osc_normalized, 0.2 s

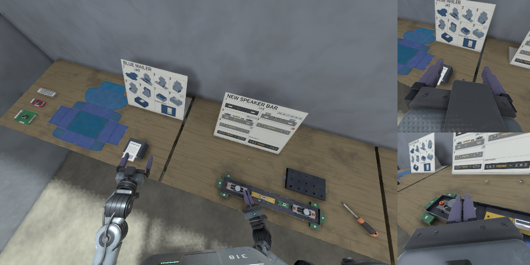R 185 -273 60, 98 13 -17, 14 -99 0, 8. L 371 252 312, 89 -6 -46, -15 -98 -14, 94. Base. Head -4 68. Camera 217 -4 945, 38 -3 -93, -7 -100 0

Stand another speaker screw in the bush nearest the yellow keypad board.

[0.009, -0.046, -0.007, 0.000, 0.000, 0.000, 1.00, 0.000, 0.000, 0.000, 0.000, 0.000, 0.000, -1.00, 0.000, 0.000, 0.000, 0.000, 0.000]
